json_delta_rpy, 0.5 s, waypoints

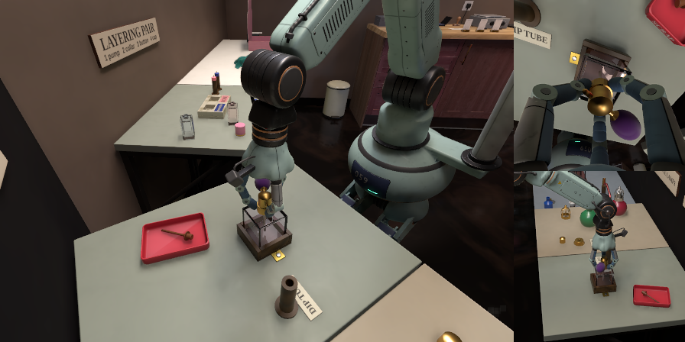R 501 67 107, 4 2 -100, -19 -98 -2, 25, tips 0 -20 145, 18 11 145, -18 11 145. Base. Camera 717 380 473, -43 -68 -59, -85 53 0

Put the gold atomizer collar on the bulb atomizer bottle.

{"arm": {"position": {"x": -0.1, "y": 0.4, "z": 10.9}, "rotation": {"roll": 0.0, "pitch": 0.0, "yaw": 0.4}, "grip": 0.48, "thumb": {"thumb_x": 0.0, "thumb_y": -26.0, "thumb_z": 0.4}, "index": {"index_x": 22.5, "index_y": 13.0, "index_z": 0.5}, "middle": {"middle_x": -22.7, "middle_y": 12.8, "middle_z": 0.4}}, "base": {"forward": -0.2, "left": 0.1, "turn_left": 0.0}}
